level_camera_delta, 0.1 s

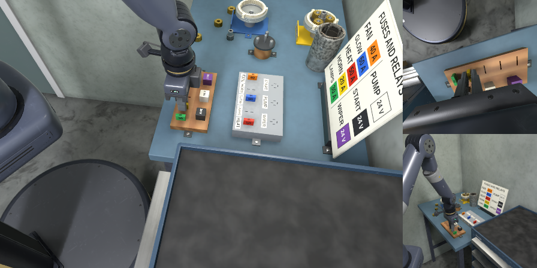R -53 572 464, 0 100 0, 15 1 99, 9. Base. Camera 605, -1 84 55, 100 1 0

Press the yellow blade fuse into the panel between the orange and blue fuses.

R500500500500500500491
